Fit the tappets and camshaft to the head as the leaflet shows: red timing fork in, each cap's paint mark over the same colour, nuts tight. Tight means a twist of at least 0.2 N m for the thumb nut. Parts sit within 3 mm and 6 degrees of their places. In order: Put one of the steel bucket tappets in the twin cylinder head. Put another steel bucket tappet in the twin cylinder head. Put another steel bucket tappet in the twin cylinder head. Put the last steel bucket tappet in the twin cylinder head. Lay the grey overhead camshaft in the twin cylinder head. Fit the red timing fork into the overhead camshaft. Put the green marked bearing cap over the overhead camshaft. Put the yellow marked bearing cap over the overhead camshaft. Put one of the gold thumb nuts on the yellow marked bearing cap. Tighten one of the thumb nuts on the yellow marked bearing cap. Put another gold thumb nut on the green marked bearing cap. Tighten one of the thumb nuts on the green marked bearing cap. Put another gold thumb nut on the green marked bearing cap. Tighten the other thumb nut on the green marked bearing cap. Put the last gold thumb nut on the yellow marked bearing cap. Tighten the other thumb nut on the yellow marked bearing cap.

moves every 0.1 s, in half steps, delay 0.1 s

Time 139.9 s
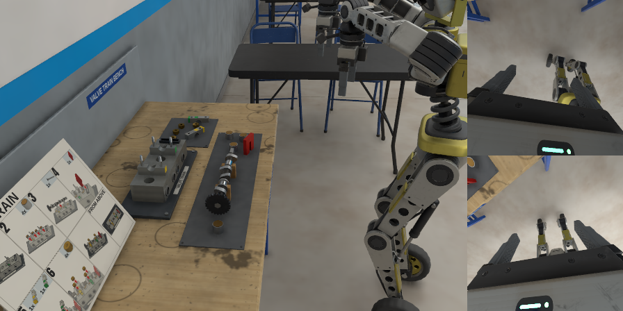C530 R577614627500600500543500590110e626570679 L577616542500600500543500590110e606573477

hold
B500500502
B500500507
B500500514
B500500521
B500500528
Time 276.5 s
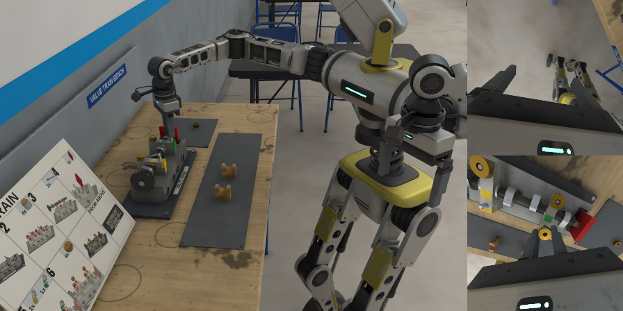C530 R443653546500600500453500588024e497596594 L576616413500600500454500589110e645573397

R500516500
hold
R500504500
hold
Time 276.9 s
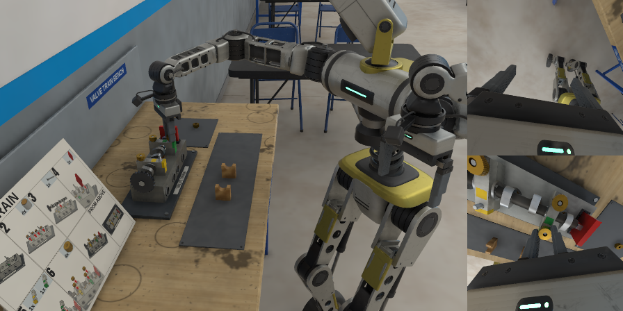C530 R443656546500600500452500588024e496597594 L576617413500600500454500589110e645573397

hold
R500502500500548500500
R500502500500596500500
R500502500500618500500
R500502500500620500500e500498500
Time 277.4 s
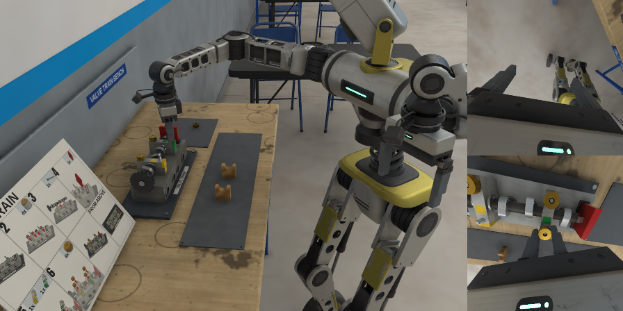C530 R443656546500600500484500599024e497597594 L576617413500600500454500589110e645573397

R500502500500620500500
R500502500500620500500
R500502500500620500500e499494498
R500502500500620500500
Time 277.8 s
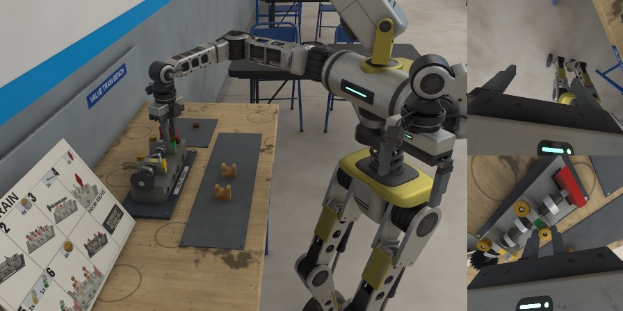C530 R443656546500600500565500576024e497597594 L576617413500600500454500589110e645573397

R500502500500620500500
R500502500500620500500
R500502500500620500500
R500502500500620500500
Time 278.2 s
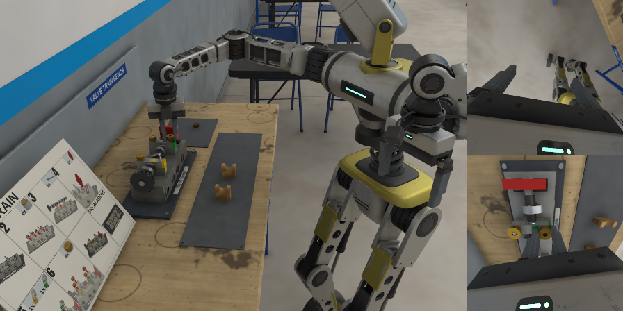C530 R443656546500600500600500498024e497596594 L576616413500600500454500589110e645573397

R500502500500620500500e499492498
R500502500500620500500
R500502500500620500500
R500502500500620500500
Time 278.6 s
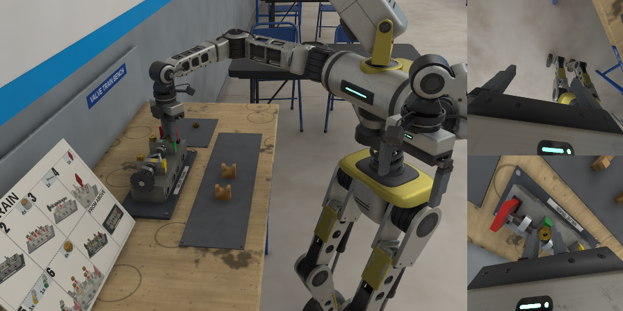C530 R443656546500600500563500422024e497595594 L576616413500600500454500589110e645573397

R500502500500620500500
R500502500500620500500
R500502500500620500500e499494498
R500502500500620500500
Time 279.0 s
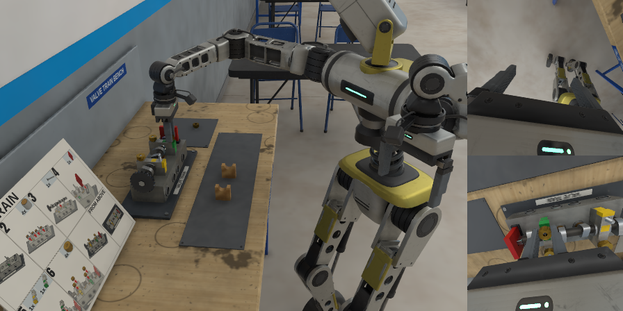C530 R443656546500600500480500402024e497596594 L576617413500600500454500589110e645573397

R500502500500618500500
R500502500500618500500
R500502500500620500500
R500502500500620500500e499496498
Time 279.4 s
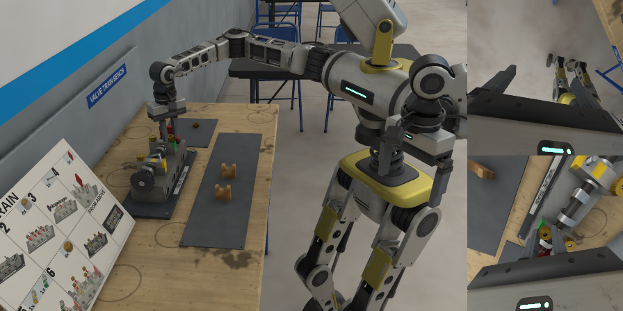C530 R443656546500600500412500452024e497595594 L576617413500600500454500589110e645573397

R500502500500620500500
R500502500500612500500
R500502500500572500500
R500502500500528500500
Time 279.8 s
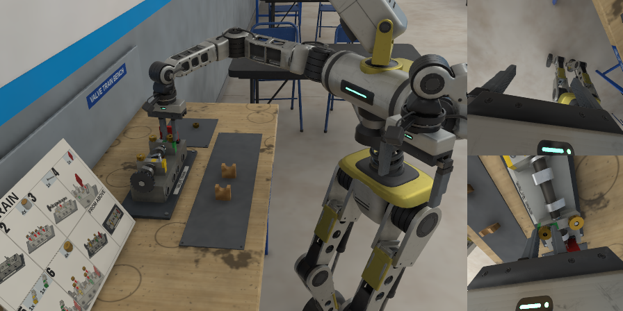C530 R443656546500600500406500535024e497595594 L576617413500600500454500589110e645573397

hold
hold
R500502500500488500510
R500502500500470500500
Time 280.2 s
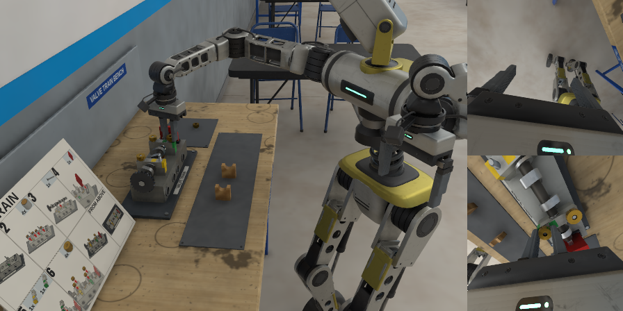C530 R443656546500600500411500546024e497595594 L576617413500600500454500589110e645573397

R500502500500432500500e499494498
R500500500500398500500
R500498500500380500500
R498500501500378500500
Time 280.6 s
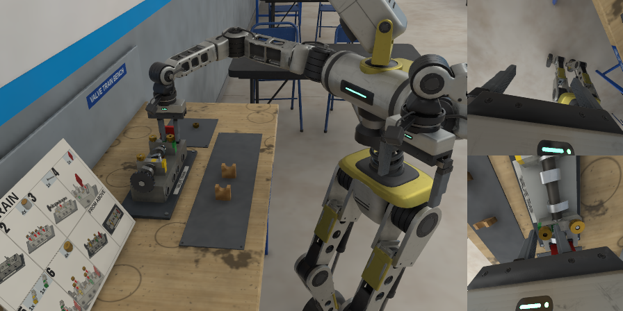C530 R443657546500600500400500502034e497594594 L576617413500600500454500589110e645573397

R498500501500378500500
R500500500500378500500
R502500499500378500500e500496500
R500500500500378500500
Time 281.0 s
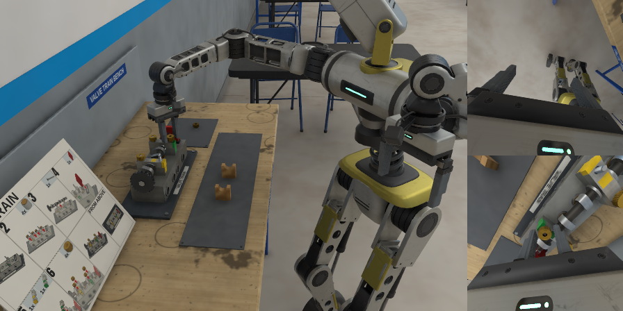C530 R443657546500600500435500424034e497595594 L576616413500600500454500589110e645573397

R500498500500378500500
R500500500500378500500
R500502500500376500500
R500500500500376500500
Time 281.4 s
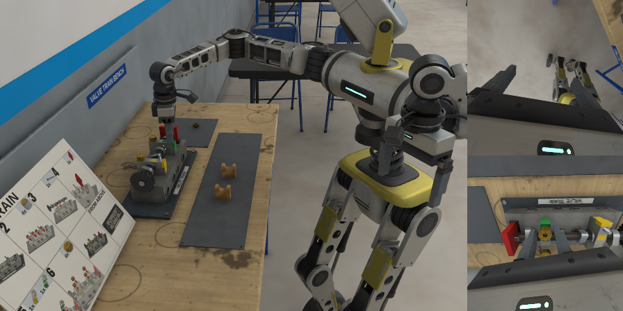C530 R443657546500600500519500402034e497595594 L576617413500600500454500589110e645573397

R500500500500378500500e500498500
R500500500500378500500
R499500498500378500500
R500500500500378500500
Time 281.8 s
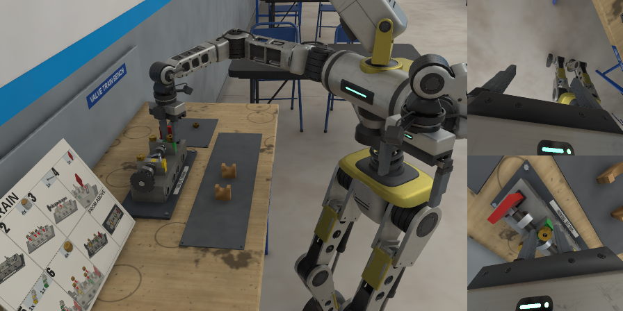C530 R443657546499600500589500454034e497596594 L576616413500600500454500589110e645573397

R500500500499378498500
R500500500499378498500e499500498
R500500500500378500500
R500500500500378500500
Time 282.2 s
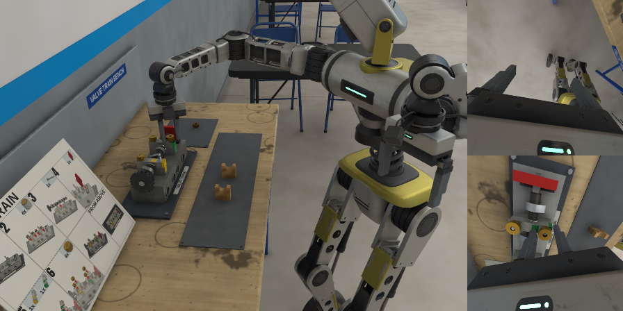C530 R443657546501600500592500540034e497597594 L576617413500600500454500589110e645573397

R500500500500378500500
R500500500500384500480e499494498
R501500502500418500500
R500500500
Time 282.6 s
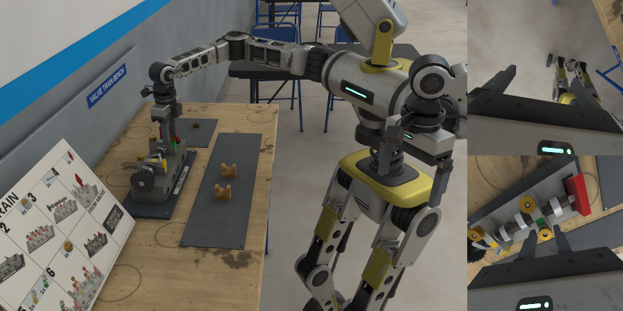C530 R443657546500600500528500596025e497597594 L576616413500600500454500589110e645573397

R500500500500534500500
R500500500500592500500
R500500500500618500500
R500500500500622500500
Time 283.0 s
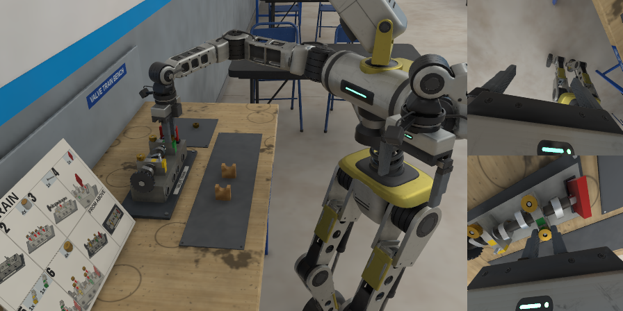C530 R443657546500600500543500590024e497596594 L576616413500600500454500589110e645573397

R500500500500622500500
R500500500500622500500e503494503
R500500500500622500500
R500500500500622500500
